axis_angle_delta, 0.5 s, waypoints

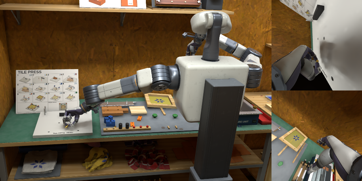R 612 -125 406, 0 0 -100, 100 0 0, 96, tips 15 -12 123, 21 106 124, 4 106 125, -13 107 122, -28 104 102. L 434 676 41, -56 45 -69, -59 -81 -6, 0, tips 18 -35 106, 19 -55 108, 7 -45 63, -10 -42 56, -22 -42 51. Base. Camera -1130 549 869, 92 -17 -36, -17 -99 4

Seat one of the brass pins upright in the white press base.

right position: 0.0 0.0 0.0
left position: 2.5 1.4 0.6; rotation: -0.30 -0.91 0.29 22.3; gripper: 0.1; thumb: 0.0 -0.3 -0.2; index: 0.0 0.3 -0.2; middle: 0.0 0.0 0.2; ring: 0.0 0.0 0.2; little: 0.0 0.0 0.1
base: 0.0 0.0 0.0
